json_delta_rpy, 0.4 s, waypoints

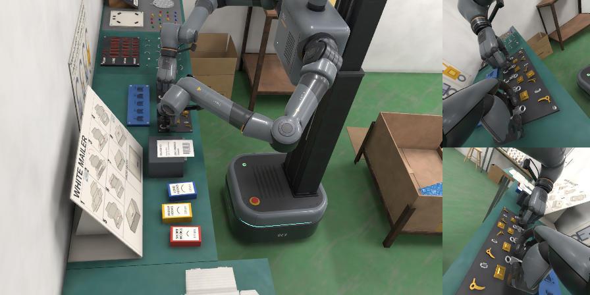R 548 -1 28, 0 -1 -100, 26 97 -1, 9, tips 18 28 107, 25 64 109, 6 44 75, -13 41 67. L 561 171 9, 0 2 -100, -17 99 2, 8, tips 18 -29 107, 26 -64 109, 6 -44 75, -13 -40 67. Camera 687 1324 1040, -20 -69 -69, -98 17 11

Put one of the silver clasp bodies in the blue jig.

{"right": {"position": {"x": -0.1, "y": 0.0, "z": -0.9}, "rotation": {"roll": 0.0, "pitch": -0.2, "yaw": -0.1}, "grip": 0.09, "thumb": {"thumb_x": 0.0, "thumb_y": -0.8, "thumb_z": -0.4}, "index": {"index_x": 0.0, "index_y": -0.5, "index_z": 0.2}, "middle": {"middle_x": 0.0, "middle_y": 0.1, "middle_z": 0.0}, "ring": {"ring_x": 0.1, "ring_y": 0.1, "ring_z": 0.0}}, "left": {"position": {"x": -0.6, "y": -0.5, "z": 0.9}, "rotation": {"roll": 0.0, "pitch": -0.1, "yaw": 0.0}, "grip": 0.02, "thumb": {"thumb_x": 0.0, "thumb_y": -4.0, "thumb_z": 1.0}, "index": {"index_x": 0.0, "index_y": 5.0, "index_z": 0.0}, "middle": {"middle_x": 0.0, "middle_y": 0.0, "middle_z": 0.1}, "ring": {"ring_x": 0.0, "ring_y": 0.0, "ring_z": -0.7}}}
